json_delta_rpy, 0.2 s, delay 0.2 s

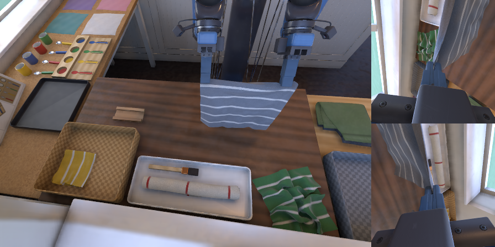R 509 -171 1125, 64 2 -77, 77 1 64, 3. L 506 59 1124, 65 1 -76, -76 -2 -65, 3. Base. Camera 895 -154 1540, -47 -12 -87, -13 99 -6

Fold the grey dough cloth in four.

{"right": {"grip": 0.02}, "left": {"grip": 0.02}}
